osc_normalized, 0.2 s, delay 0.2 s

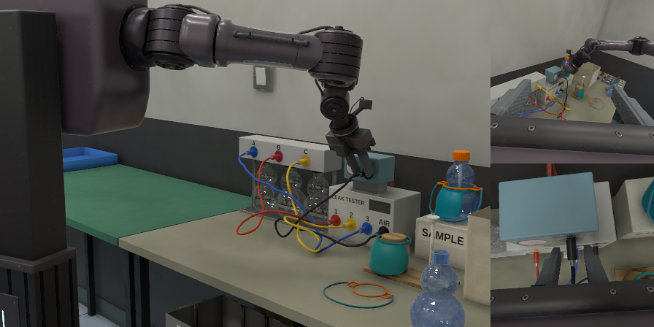R 600 -432 206, 49 -19 -85, -36 -93 1, 30. L 494 158 478, 15 -99 -7, -98 -16 13, 110. Base. Camera -958 -906 522, 87 45 -18, 46 -89 0

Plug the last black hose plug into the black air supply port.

[-0.153, 0.058, 0.165, -0.053, -0.128, 0.001, 0.45, -0.006, 0.001, 0.002, 0.000, 0.000, 0.000, -1.00, 0.000, 0.000, 0.000]
